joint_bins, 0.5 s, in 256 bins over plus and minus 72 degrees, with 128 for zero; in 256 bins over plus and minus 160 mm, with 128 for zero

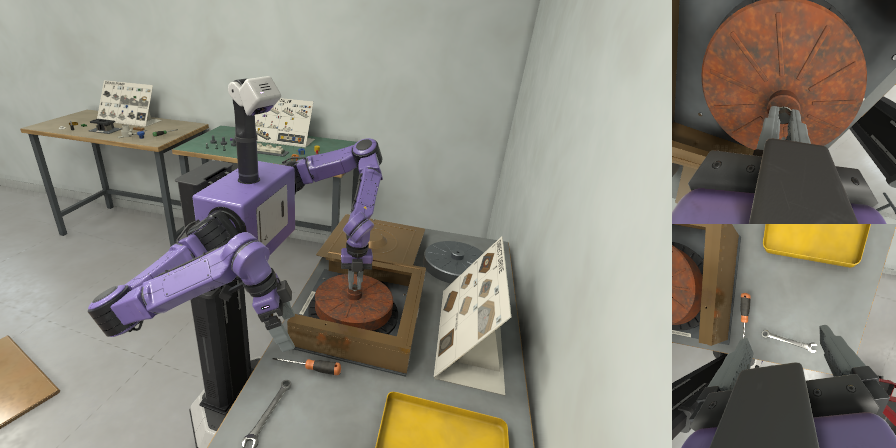R joints 126 107 83 128 -41 -118 39, 377 -407 277, 34 15 -93, 42 -91 0, 94. L joints 113 21 64 111 -52 -80 36, 404 24 116, 0 0 -100, -93 -36 0, 16. Torso joints 741. Base. Camera 716 -1067 941, -29 83 -47, 94 35 3

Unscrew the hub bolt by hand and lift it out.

128 128 128 128 128 128 128 255 146 117 111 128 140 149 218 0 128 128 128 128
